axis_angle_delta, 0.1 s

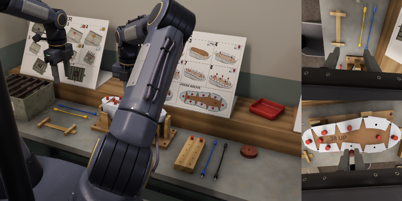R 507 10 168, 0 0 -100, 1 -100 0, 11. L 485 290 200, 0 0 -100, 100 1 0, 54. Base. Camera -352 -447 689, 80 35 -49, 40 -91 1

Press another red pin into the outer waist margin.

right position: 0.0 0.2 -1.0; rotation: 0.82 -0.55 0.16 0.4; gripper: 0.0
left position: 0.0 -0.1 0.0; rotation: 0.99 0.13 -0.05 0.1
base: 0.0 0.0 0.0
